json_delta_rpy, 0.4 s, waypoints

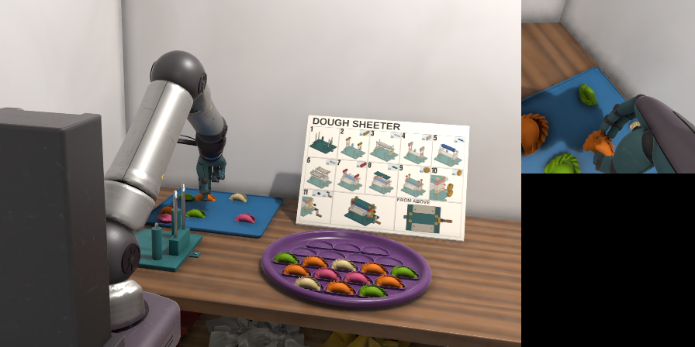R 719 42 53, 0 0 -100, 96 29 0, 27, tips 15 24 124, 24 67 125, 6 65 125, -10 41 61, -21 40 55. Base. Camera -701 -413 547, 94 20 -28, 22 -98 3

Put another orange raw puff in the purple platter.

{"arm": {"position": {"x": -82.4, "y": -126.4, "z": 28.9}, "rotation": {"roll": 0.2, "pitch": -0.2, "yaw": -6.9}, "grip": 0.12, "thumb": {"thumb_x": 0.8, "thumb_y": 4.5, "thumb_z": -0.7}, "index": {"index_x": -0.4, "index_y": -2.6, "index_z": -0.6}, "middle": {"middle_x": 0.0, "middle_y": -1.6, "middle_z": -0.4}, "ring": {"ring_x": -0.1, "ring_y": 0.0, "ring_z": -0.2}, "little": {"little_x": 0.2, "little_y": 0.1, "little_z": -0.2}}, "base": {"forward": -0.1, "left": -0.2, "turn_left": 0.0}}
